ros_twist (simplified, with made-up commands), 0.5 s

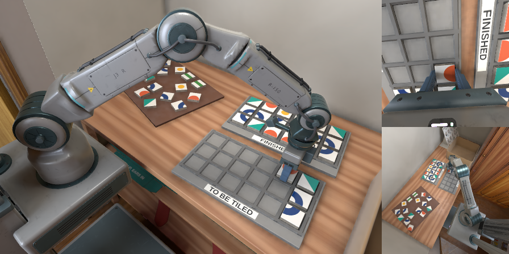R 471 -480 850, -1 0 -100, 100 6 -1, 47. Base. Camera -75 -561 1456, 57 47 -67, 64 -77 0

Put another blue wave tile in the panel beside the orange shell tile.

twist: {linear: {x: 0.004, y: 0.013, z: 0.041}, angular: {x: 0.00, y: 0.00, z: 0.05}}
gripper: {position: 0.062}
cmd_vel: {linear: {x: 0.000, y: 0.000}, angular: {z: 0.000}}
